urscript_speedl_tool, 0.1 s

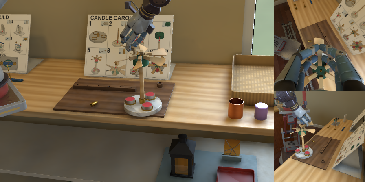R -62 459 1295, -48 80 36, 61 0 80, 0, tips 18 -6 146, 18 7 146, -18 12 147, -18 -12 147. Base. Camera 731, -3 45 89, 100 7 0

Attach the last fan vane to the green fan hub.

speedl(in_tool([-0.003, 0.009, -0.001, 0.00, 0.00, 0.00]), a=5)
rq_move(255)
set_thumb([0.000, 0.000, 0.000])
set_index([0.000, 0.000, 0.000])
set_middle([0.000, 0.000, 0.000])
set_ring([0.000, 0.000, 0.000])
set_base([0.000, 0.000, 0.00])
